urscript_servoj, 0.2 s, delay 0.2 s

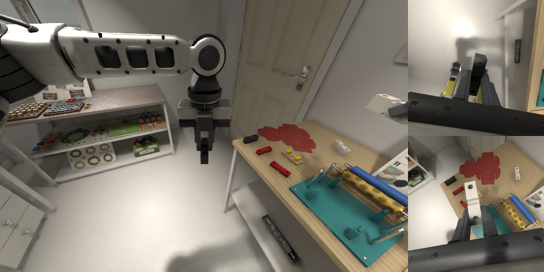R joints 121 95 -79 125 -88 92 30, 367 -395 316, 63 0 -78, 0 -100 0, 20. L joints 111 14 -96 94 110 -88 78, 402 -1 197, 0 0 -100, 0 -100 0, 19. Torso joints 356. Base. Head 0 37. Camera 128 0 438, 80 0 -61, 0 -100 0
servoj([2.1153, 1.6607, -1.3738, 2.1765, -1.5275, 1.6126, 0.5204]) # right
rq_move(209) # right
servoj([1.9393, 0.2507, -1.6725, 1.6448, 1.9210, -1.5389, 1.3684]) # left
rq_move(210) # left
set_torso([0.356])
set_base([0.000, 0.000, 0.0000])
set_head([-0.0010, 0.6506])

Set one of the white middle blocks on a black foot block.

servoj([2.1166, 1.6621, -1.3720, 2.1783, -1.5264, 1.6149, 0.5207]) # right
rq_move(255) # right
servoj([1.9404, 0.2526, -1.6718, 1.6492, 1.9206, -1.5376, 1.3708]) # left
rq_move(255) # left
set_base([0.029, -0.004, -0.2629])
set_head([-0.0037, 0.6507])
